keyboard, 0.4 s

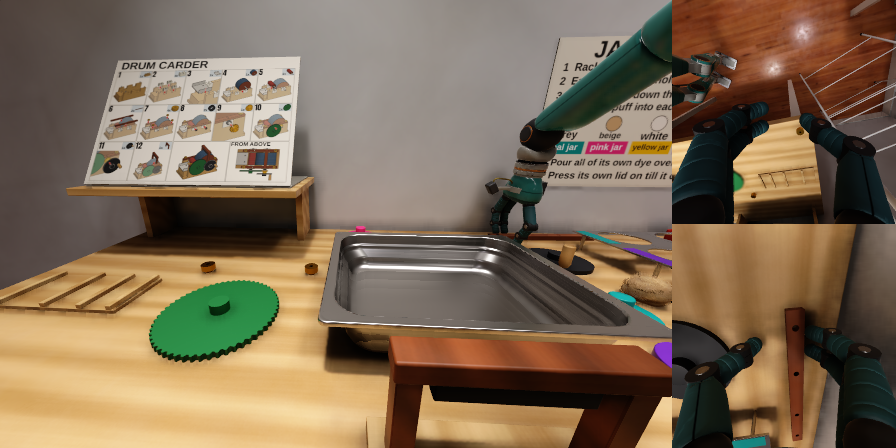R 433 201 569, -1 99 11, 2 -11 99, 47, tips 0 -33 145, 12 31 147, -12 31 147. L -522 19 -43, 1 100 0, -94 1 33, 34, tips 0 26 145, 12 -25 147, -12 -25 147. Base. Head -46 17. Camera 1081, 0 30 96, 100 0 0

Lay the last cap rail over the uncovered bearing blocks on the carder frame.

R> x13 thumb 0 4 0 index 0 -6 1 middle 0 -6 0
